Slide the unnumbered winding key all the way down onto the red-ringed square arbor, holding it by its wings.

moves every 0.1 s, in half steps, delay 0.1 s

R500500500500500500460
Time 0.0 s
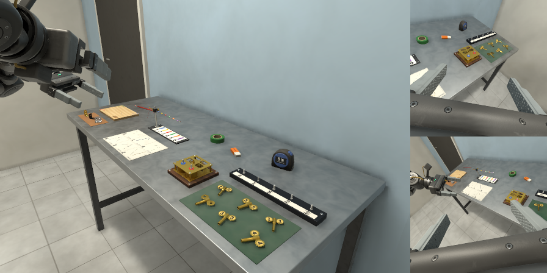C523 R442523371500544590599511495110e465523262 L414557448588545484483498402110e312551497

R509508506498502501460
R523522514495504503460
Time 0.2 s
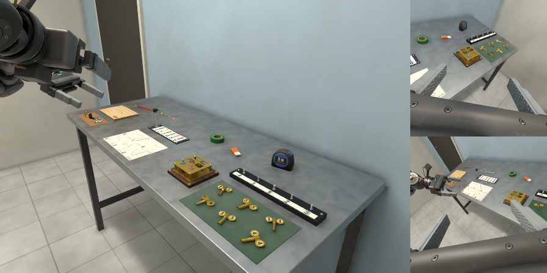C523 R442523372500544590599511495106e465523262 L414557448588545484483498402110e313551497

R541542528490510504462
R562558541487514506500
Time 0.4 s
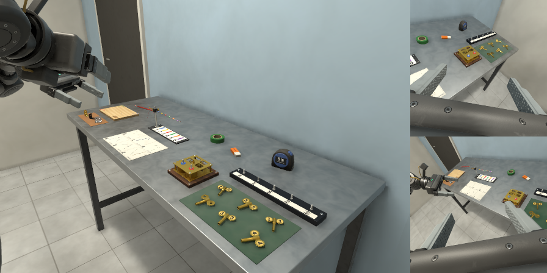C523 R446526374501546589599513492077e466525264 L414557448588545484483498402110e313551497

R573570548485516507500
R576576549484518508500
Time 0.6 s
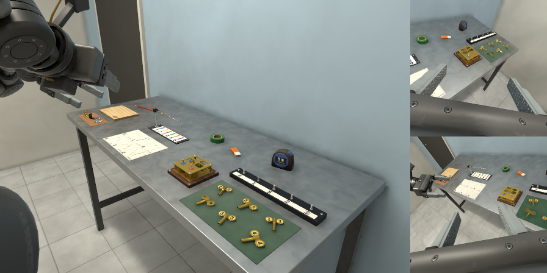C523 R453533379505551586598514486068e468527269 L414557448588545484483498402110e313551497

R575576547483518506500
R574578546481520507500
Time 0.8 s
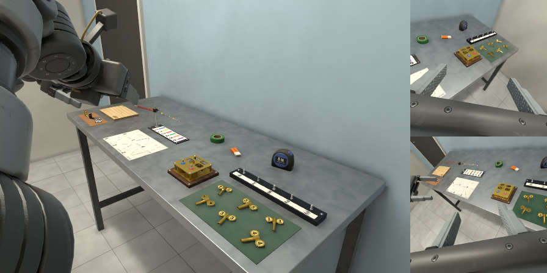C523 R458539382507555584597516481068e468528271 L414557448588545484483498402110e312551497

R572578547482520509500
R571580545482522509500
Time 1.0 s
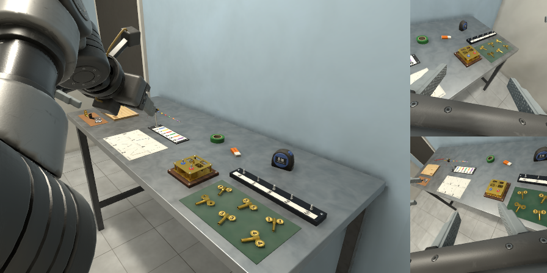C523 R467548388511561578595517473068e470531280 L414557448588545484483498402110e313551497

R571580545479522508500
R570582543479522508500
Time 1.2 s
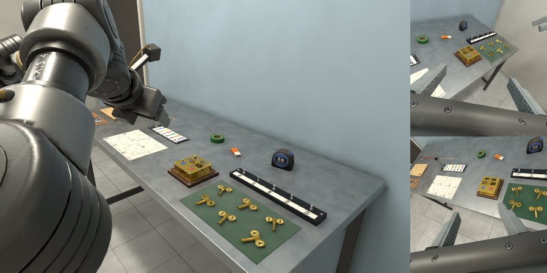C523 R472554391514565575593518467068e470532283 L414557448588545484483498402110e312551497

R569584542478524509500
R568588540478524509500
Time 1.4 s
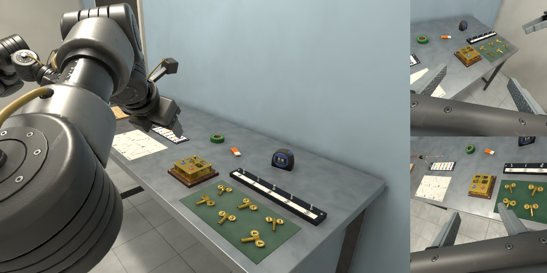C523 R480564396517572567588519457068e470534293 L414557448588545484483498402110e313551497

R564588538476526511500e491490579
R563590536476528511500e486484587
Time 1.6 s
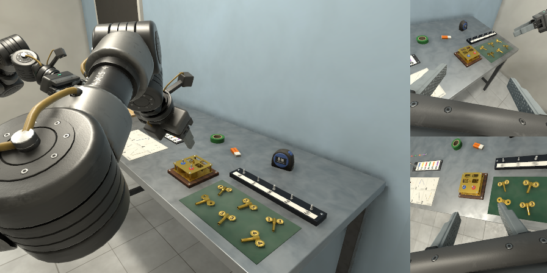C523 R487573400519578559584518449068e470534301 L414557448588545484483498402110e313551497

R561590533473530510500e480488596
R555594531471530511500
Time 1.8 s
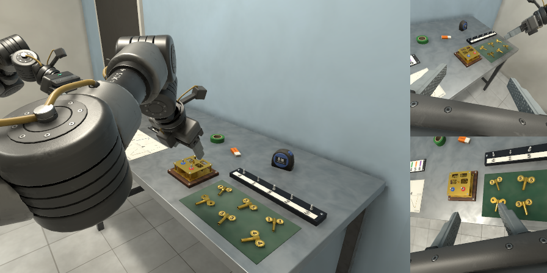C523 R493582403521584551578516440068e468532309 L414557448588545484483498402110e313551497

R548596527470532512500
R539594520470532512500
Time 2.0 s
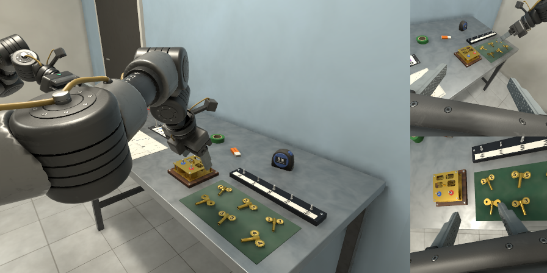C523 R498591406522589540571513431068e465533321 L414557448588545484483498402110e312551497

R529584512471530511500e436502635
R519560507478524509500
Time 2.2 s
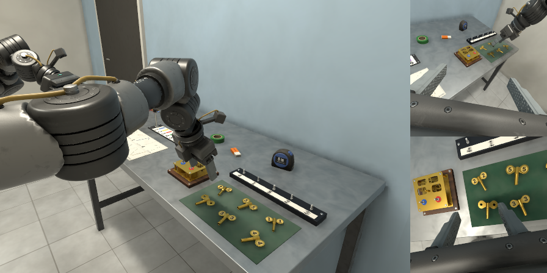C523 R500598407521593531565510425068e462534327 L414557448588545484483498402110e312551497

R511538502484518505500
R505534497487514506500e443512581
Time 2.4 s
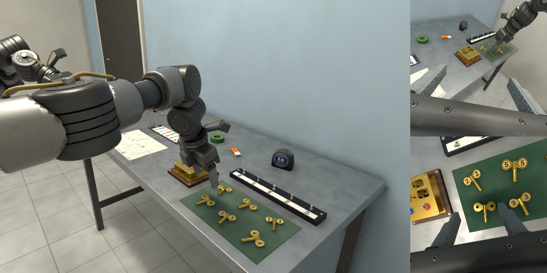C523 R502604408520596522558506419068e453535343 L414557448588545484483498402110e313551497

R505534497489512505500e428526588
R509520511493512500500e437522573
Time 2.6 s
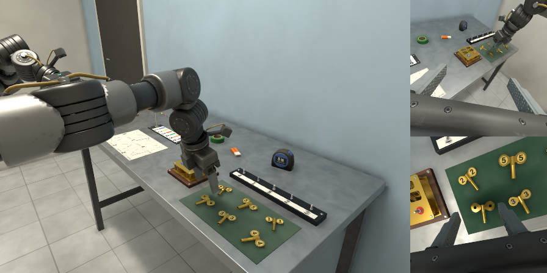C523 R502608407519597517554504416068e447537351 L414557448588545484483498402110e313551497

R505516511491510501500e466510540
R501516497490508504500e489502512
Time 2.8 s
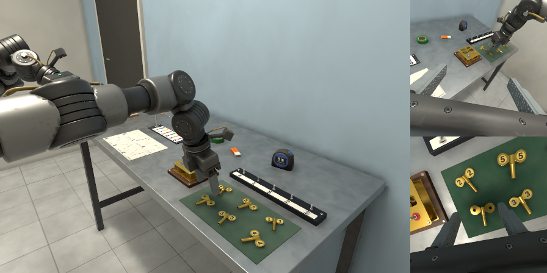C523 R503609409520597515552502414068e443538356 L414557448588545484483498402110e313551497

R500518486490506504500e497500502
Re497502499
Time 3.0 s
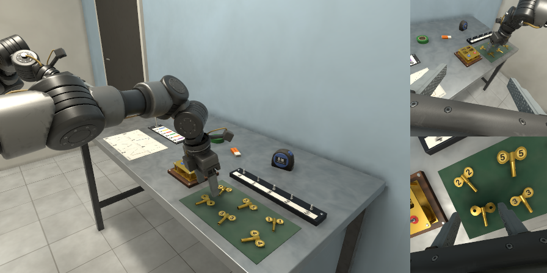C523 R502611408518598511550500413068e442538356 L414557448588545484483498402110e312551497

R501504497
hold
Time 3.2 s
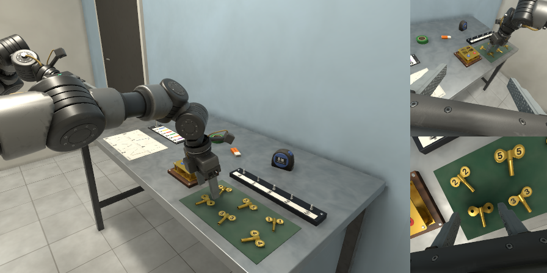C523 R503611407518598510549500413068e442538356 L414557448588545484483498402110e312551497

hold
hold
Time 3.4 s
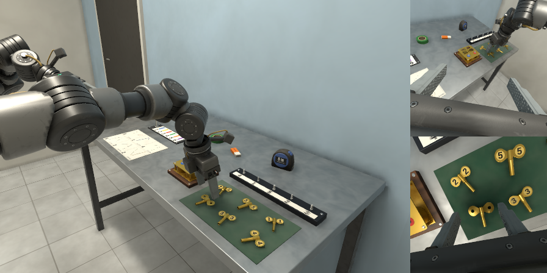C523 R502611408518598510549500413068e442538356 L414557448588545484483498402110e312551497

R501510497
R501520494
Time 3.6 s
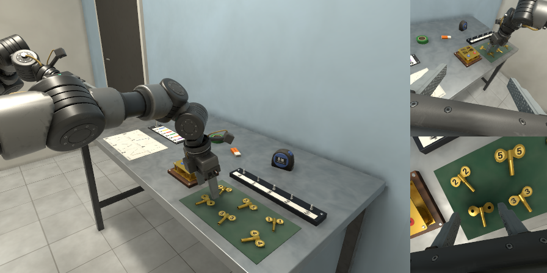C523 R503612407518598510549500413068e442538356 L414557448588545484483498402110e312551497

R498528494
R500528496
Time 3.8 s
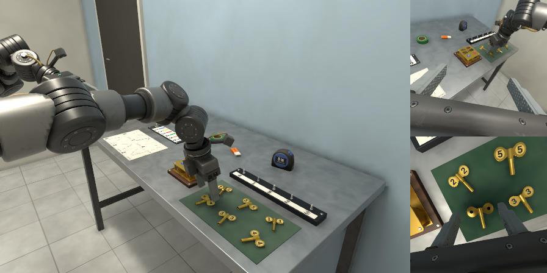C523 R503614407518598510549500413068e443539356 L414557448588545484483498402110e312551497

R499528498
R500524500
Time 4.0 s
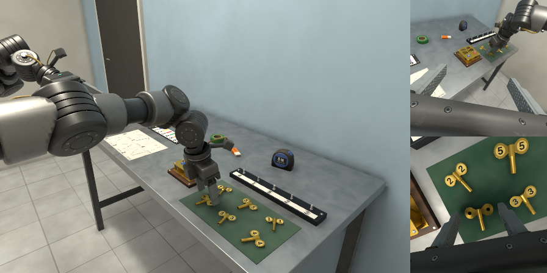C523 R503617406518598510549500413068e443541355 L414557448588545484483498402110e312551497

R500516500
hold
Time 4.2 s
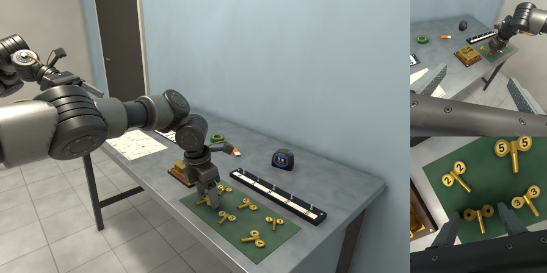C523 R502619406518598510549500413068e443542356 L414557448588545484483498402110e312551497

hold
R500500500500498500472
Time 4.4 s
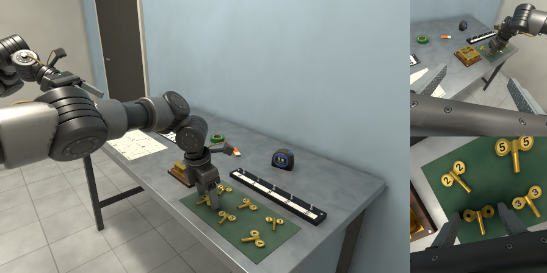C523 R503619407518598510549500413068e443543356 L414557448588545484483498402110e312551497

hold
hold
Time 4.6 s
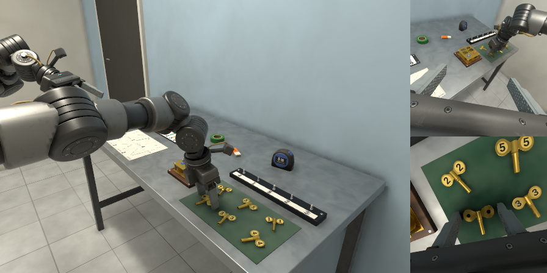C523 R503619407518598510550500413058e443543356 L414557448588545484483498402110e312551497

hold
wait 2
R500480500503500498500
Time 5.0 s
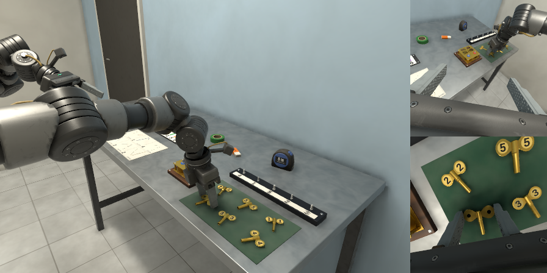C523 R503619407518598510550500413054e443543356 L414557448588545484483498402110e312551497

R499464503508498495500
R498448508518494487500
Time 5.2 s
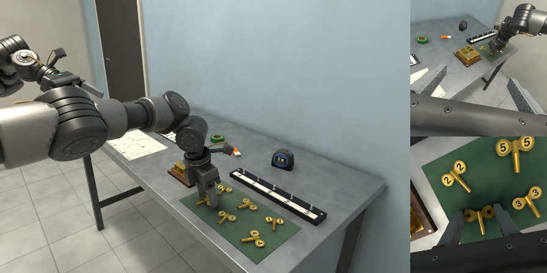C523 R502619407519598510550500413054e444542355 L414557448588545484483498402110e312551497

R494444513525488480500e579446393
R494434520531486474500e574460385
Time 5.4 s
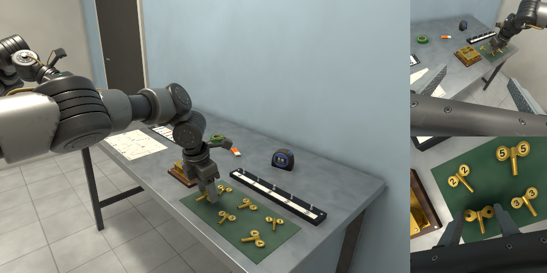C523 R502613408524596517552502415055e454533342 L414557448588545483483498402110e312551497

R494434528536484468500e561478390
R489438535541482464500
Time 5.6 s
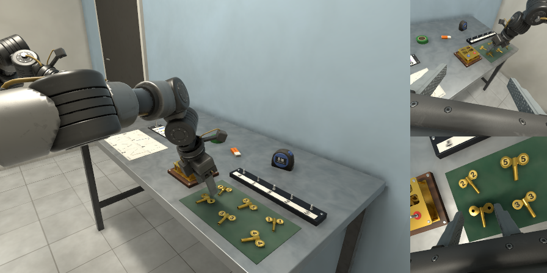C523 R502608409530592525556505417049e457531337 L414557448588545483482498402110e312551497

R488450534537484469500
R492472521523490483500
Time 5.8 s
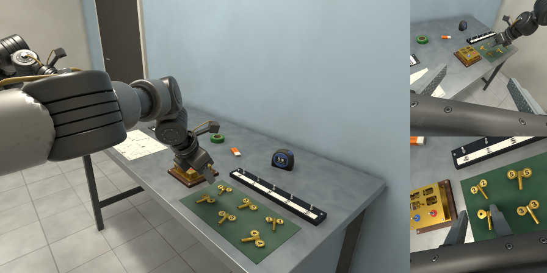C523 R501602412539584539561508421040e462529327 L414557448588545483482498402110e312551497

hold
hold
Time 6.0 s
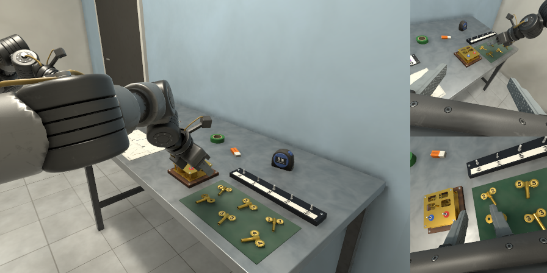C523 R500598415543577548565511425040e464529322 L414557448588545484483498402110e312551497

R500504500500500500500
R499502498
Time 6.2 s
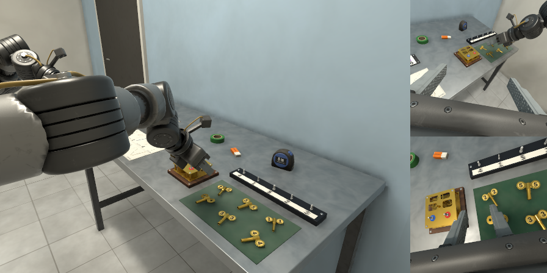C523 R500598415543576549565511425040e464530322 L414557448588545484483498402110e312551497

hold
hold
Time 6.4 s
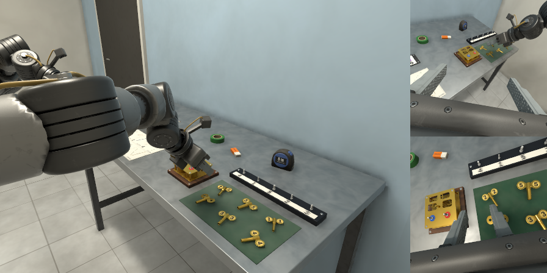C523 R500598415543576549565511425040e464530322 L414557448588545484483498402110e312551497

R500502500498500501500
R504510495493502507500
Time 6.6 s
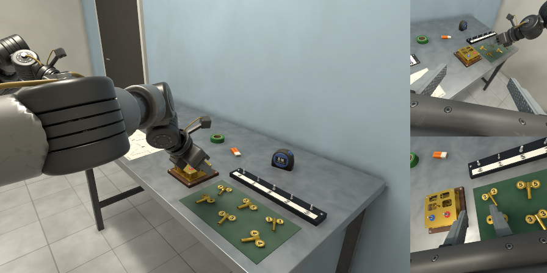C523 R500598415543576549565511425040e464530322 L414557448588545484483498402110e312551497

R506520491486504511500
R510532486477508519500
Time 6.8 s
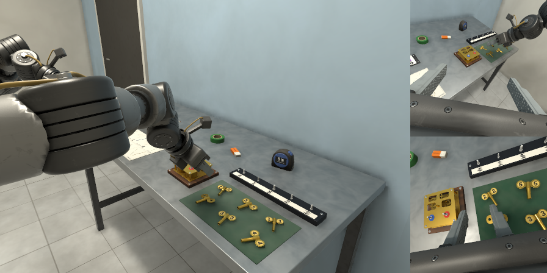C523 R500599415542578547565511425040e464530323 L414557448588545484483498402110e312551497

R511540484472510523500
R510542482469512526500
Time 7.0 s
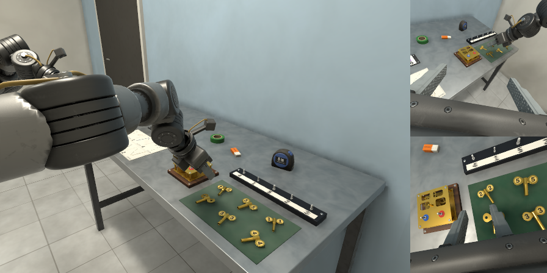C523 R501602413538583541562509422040e462530327 L414557448588545484483498402110e312551497

R505542482469510526500
R503534486474508523500
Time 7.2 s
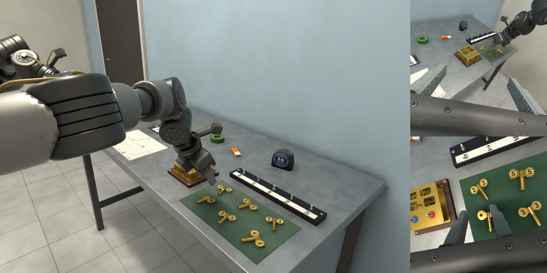C523 R503606412532589531559507419040e458531334 L414557448588545484483498402110e313551497

R500530488480508517500e431534596
R501518494486506511500e429540585
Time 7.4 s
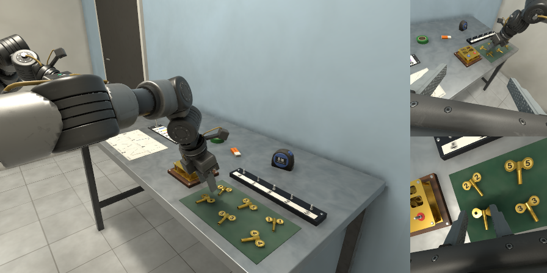C523 R503610410525594522556504417040e452534345 L414557448588545484483498402110e313551497

R503512501488504507500e446530560
R500512500490504506500e469518529
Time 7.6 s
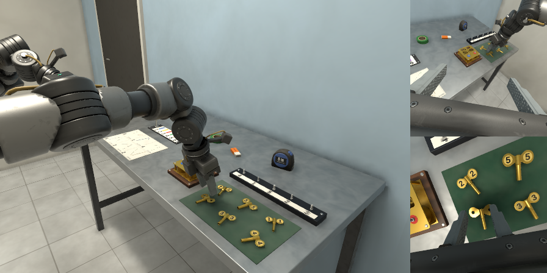C523 R503613410520597515554502416040e443540356 L414557448588545484483498402110e313551497

R499524491492502505500e494514509
R499528491e503510498
